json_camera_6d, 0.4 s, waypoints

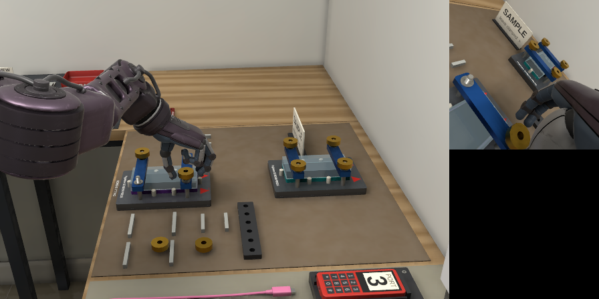R -66 37 917, 2 88 48, 95 -16 25, 35, tips 13 15 104, 20 63 105, 5 63 105, -8 34 51, -18 32 47. Base. Camera 537, -2 -88 -48
{"arm": {"position": [-0.066, 0.037, 0.917], "rotation": [-0.297, -0.453, 0.841, 0.955, -0.159, 0.251], "gripper": 0.035, "thumb": [0.013, 0.015, 0.104], "index": [0.020, 0.063, 0.105], "middle": [0.005, 0.063, 0.105], "ring": [-0.008, 0.034, 0.051], "little": [-0.018, 0.032, 0.047]}, "base": [0.000, 0.000, 0.000]}

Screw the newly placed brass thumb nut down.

{"arm": {"position": [-0.054, 0.028, 0.929], "rotation": [-0.297, -0.454, 0.840, 0.955, -0.157, 0.253], "gripper": 0.026, "thumb": [0.013, 0.015, 0.104], "index": [0.020, 0.063, 0.105], "middle": [0.005, 0.063, 0.105], "ring": [-0.008, 0.033, 0.054], "little": [-0.018, 0.033, 0.049]}, "base": [0.000, 0.000, 0.000]}
